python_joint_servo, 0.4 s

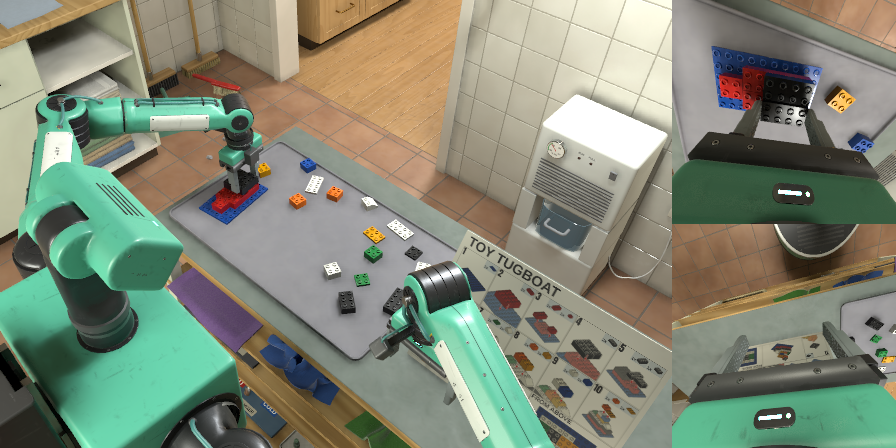R joints 100 65 -77 131 -72 103 -111, 405 -276 255, 0 0 -100, 0 100 0, 110. L joints 90 64 -101 89 91 -79 -54, 606 462 56, 0 -1 -100, 98 18 0, 63. Torso joints 598. Base. Camera -74 -566 1158, 49 50 -72, 72 -69 1
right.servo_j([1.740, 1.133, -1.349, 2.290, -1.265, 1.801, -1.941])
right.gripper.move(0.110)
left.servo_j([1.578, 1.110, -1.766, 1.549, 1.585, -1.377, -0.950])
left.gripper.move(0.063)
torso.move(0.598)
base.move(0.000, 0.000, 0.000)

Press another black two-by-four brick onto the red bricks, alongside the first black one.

right.servo_j([1.740, 1.133, -1.349, 2.289, -1.265, 1.801, -1.941])
left.servo_j([1.570, 1.109, -1.767, 1.546, 1.582, -1.369, -0.951])
left.gripper.move(0.051)
